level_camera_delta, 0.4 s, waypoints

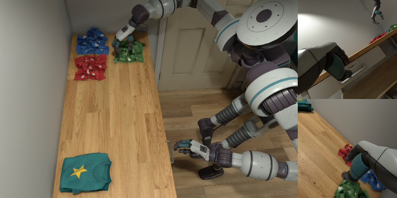R -105 1033 1204, 0 100 0, -93 0 -37, 50, tips 22 23 153, 30 93 155, 6 93 155. L 243 1244 612, -75 64 18, 62 77 -15, 30, tips 22 -33 153, 30 -83 155, 6 -83 154. Base. Camera 2019, 4 79 61, 100 -5 0

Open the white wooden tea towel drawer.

R500500500t500500500i500500500m500500500 L483535504500490499500t500499500i500500500 B500500500
